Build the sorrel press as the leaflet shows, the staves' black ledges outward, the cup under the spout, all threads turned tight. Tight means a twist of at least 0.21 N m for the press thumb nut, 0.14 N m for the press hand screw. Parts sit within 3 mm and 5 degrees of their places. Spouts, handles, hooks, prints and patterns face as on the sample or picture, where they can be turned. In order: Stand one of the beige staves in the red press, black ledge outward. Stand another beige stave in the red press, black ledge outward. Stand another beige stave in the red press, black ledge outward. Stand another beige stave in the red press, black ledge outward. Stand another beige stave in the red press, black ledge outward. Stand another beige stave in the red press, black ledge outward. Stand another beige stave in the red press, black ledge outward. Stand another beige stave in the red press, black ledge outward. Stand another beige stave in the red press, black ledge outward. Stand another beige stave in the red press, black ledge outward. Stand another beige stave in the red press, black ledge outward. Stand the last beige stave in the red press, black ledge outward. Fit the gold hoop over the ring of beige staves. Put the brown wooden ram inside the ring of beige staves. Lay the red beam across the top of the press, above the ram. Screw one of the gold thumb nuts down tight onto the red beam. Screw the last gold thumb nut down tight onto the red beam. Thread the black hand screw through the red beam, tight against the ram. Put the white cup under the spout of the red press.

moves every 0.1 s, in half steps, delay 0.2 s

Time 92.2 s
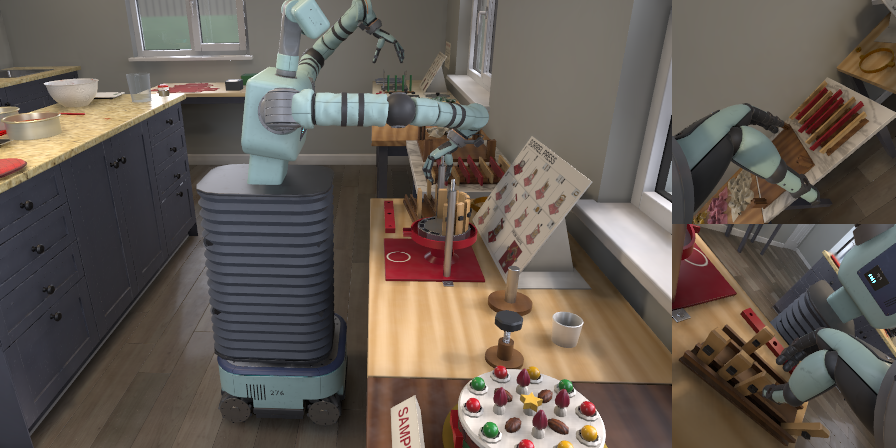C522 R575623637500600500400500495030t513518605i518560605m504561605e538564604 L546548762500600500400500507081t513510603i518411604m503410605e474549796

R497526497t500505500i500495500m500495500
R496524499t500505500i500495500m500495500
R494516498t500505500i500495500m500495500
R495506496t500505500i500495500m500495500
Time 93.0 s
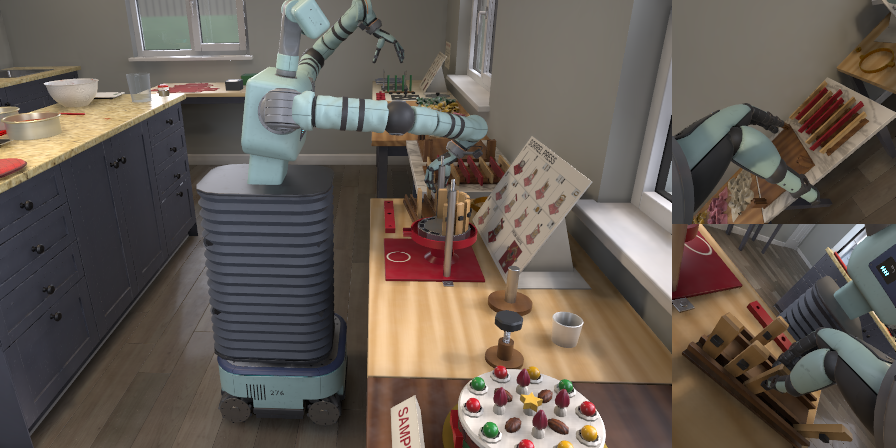C522 R575631637500600500400500495007t513529605i518549606m504549606e538569605 L546548762500600500400500507081t513510603i518411604m503410605e474549796

R496494499t501516494i499492497m500498498
R496478499i499491497m500496498
R497456497m500495498
R497428497
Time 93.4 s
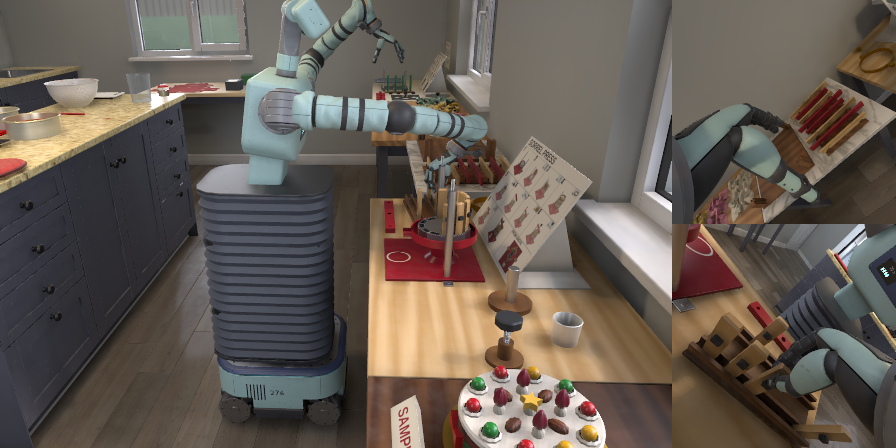C522 R575631637500600500400500494005t513531604i518549605m503549605e538569605 L546548762500600500400500507081t513510603i518411604m503410605e474549796

R496410499500496500500
R494408498500484500500
R493418496500472500500
R489438488500466500500
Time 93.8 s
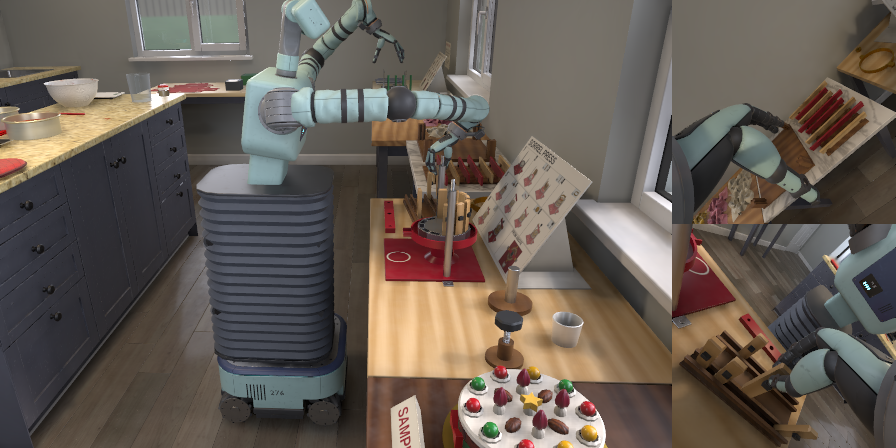C522 R575615637501600500400501491005t513531604i517549606m503549605e538560603 L546548762500600500400500507081t513510603i518411604m503410605e474549796

R480460477500464500500
R471476464500458500500
R463486451500450500500
R458490445500446503500e485468447
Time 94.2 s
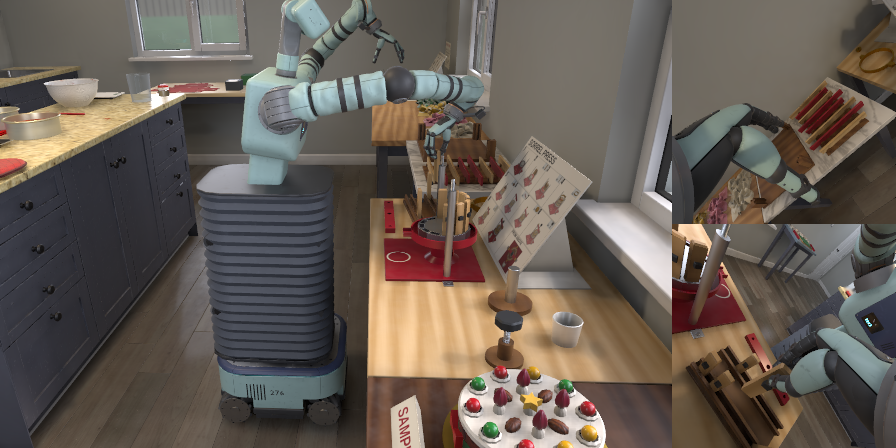C522 R572603634501600500406501466005t513531604i517549606m503549605e537548602 L546548762500600500400500507081t513510603i518411604m503410605e474549796

R459492443499444502500e482470447
R464494441499444502500
R469496441499446502500
R472498438500446500500
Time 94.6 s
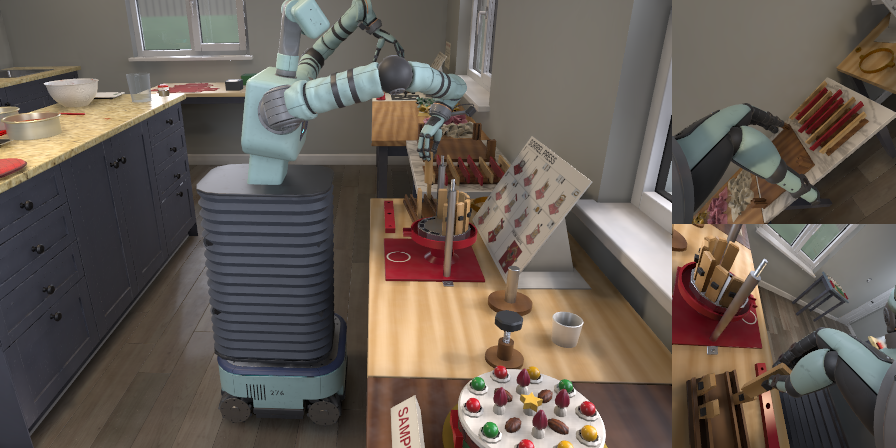C522 R564602622501600500428501431005t513531604i517549606m503549605e533540589 L546548762500600500400500507081t513510603i518411604m503410605e474549796

R473498437500444500500
R477498435499446502500
R483500435499446502500
R489502434500446500500
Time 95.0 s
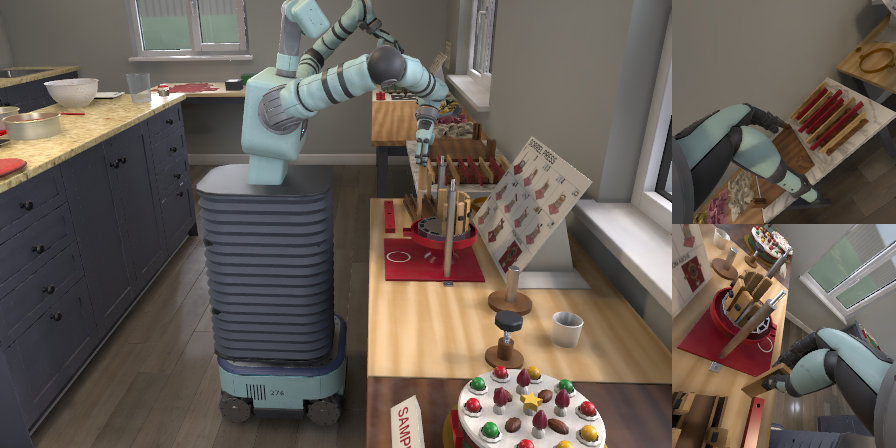C522 R558602608501600500463501407005t513531604i517549606m503549605e527533577 L546548762500600500400500507081t513510603i518411604m503410605e474549796

R491500434500446500500
R496502432500446500500
R500504433500446500500
R501504435500450500500
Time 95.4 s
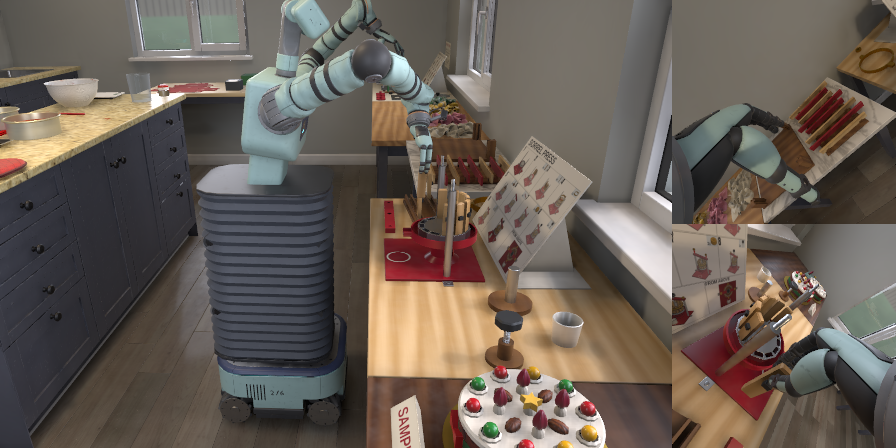C522 R557603594500600500504500400005t513531604i517549606m503549605e517529564 L546548762500600500400500507081t513510603i518411604m503410605e474549796

R504506435498456499500
R507508437498470499500t501513496i500490496
R505510446500482500500
R503512466500490500500
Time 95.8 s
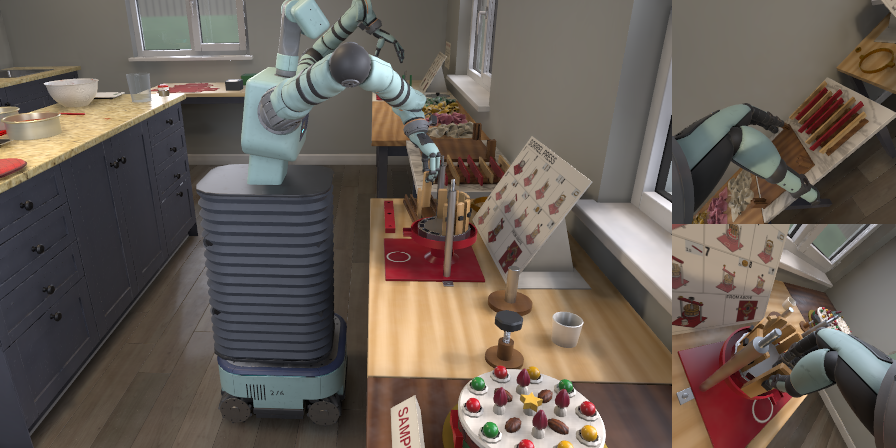C522 R558604580500600500539500408005t513531604i517549606m503549605e505529551 L546548762500600500400500507081t513510603i518411604m503410605e474549796

R500514484
hold
R498500499
hold
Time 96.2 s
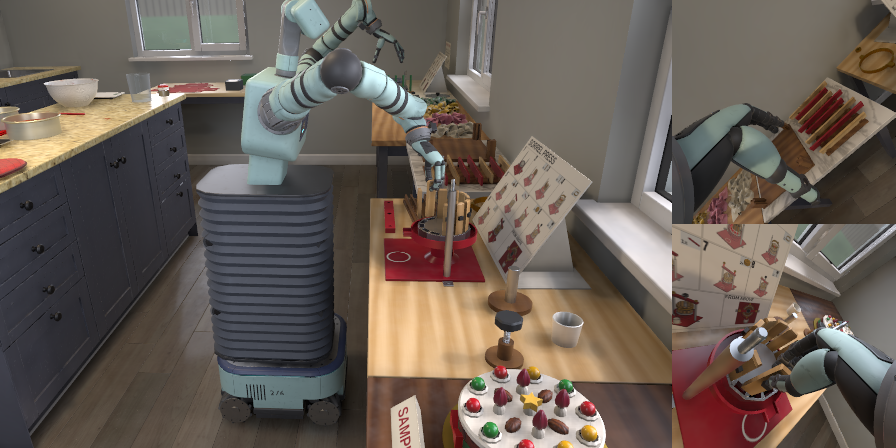C522 R559608573500600500545500410005t512531605i518548605m503549605e500532546 L546548761500600500400500507081t513510603i518411604m503410605e474549796

hold
R499498502
R500500503500504497500
R503502505500506497500
R503502505
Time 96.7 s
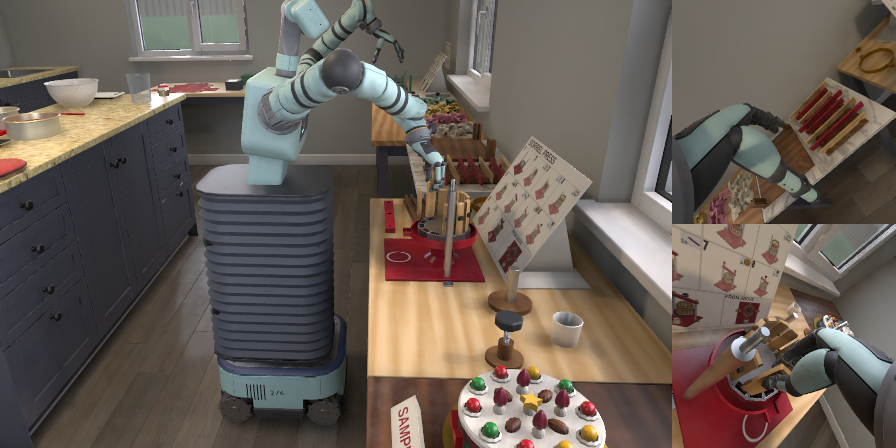C522 R559608574500600500544500410005t512531605i518548605m503549605e500532546 L546548762500600500400500507081t513510603i518411604m503410605e474549796

R500504503498504499500
R500506500
R498508499
R498508499
